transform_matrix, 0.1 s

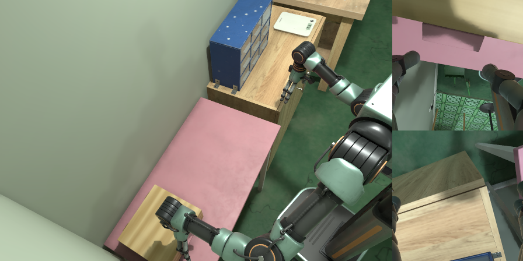R 476 -199 130, 0 0 -100, 0 100 0, 126, tips 0 -75 146, 12 74 147, -12 74 147. L 331 603 122, -24 -3 -97, 40 -91 -7, 80, tips 0 37 145, 12 -50 148, -12 -71 148. Base. Camera 56 678 1246, 45 -31 -84, -69 -71 -11
right matrix: -1.000 -0.001 -0.002 0.476 -0.001 1.000 -0.001 -0.199 0.002 -0.001 -1.000 0.130; gripper: 0.126; thumb: 0.000 -0.075 0.146; index: 0.012 0.074 0.147; middle: -0.012 0.074 0.147
left matrix: 0.885 0.399 -0.238 0.331 0.404 -0.914 -0.033 0.603 -0.231 -0.066 -0.971 0.122; gripper: 0.080; thumb: 0.000 0.037 0.145; index: 0.012 -0.050 0.148; middle: -0.012 -0.071 0.148
base: 0.000 0.000 0.000

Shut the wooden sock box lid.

right matrix: -1.000 -0.001 -0.001 0.476 -0.001 1.000 0.000 -0.199 0.001 0.000 -1.000 0.130
left matrix: 0.871 0.404 -0.281 0.328 0.409 -0.911 -0.043 0.582 -0.273 -0.077 -0.959 0.167; gripper: 0.101; thumb: 0.000 0.058 0.145; index: 0.012 -0.057 0.147; middle: -0.012 -0.073 0.147
base: 0.000 0.000 -0.001
